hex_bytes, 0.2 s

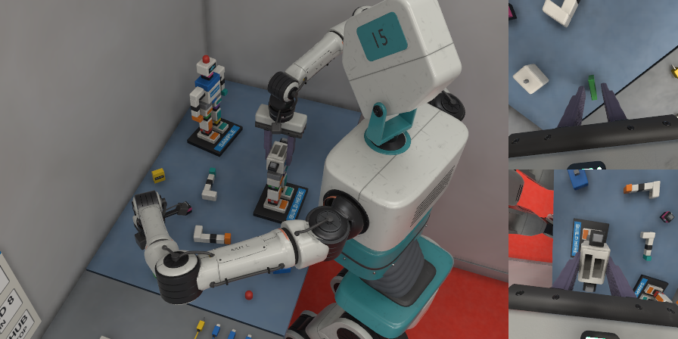R 76 1187 1093, 0 100 0, -94 0 34, 50. L -249 1339 838, -1 100 -1, 60 0 -80, 34. Base. Camera 1389, 0 75 66, 100 -1 0

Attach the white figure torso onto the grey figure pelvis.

8037F48097F480B80DB0D7F7804811800800800BB8800800800
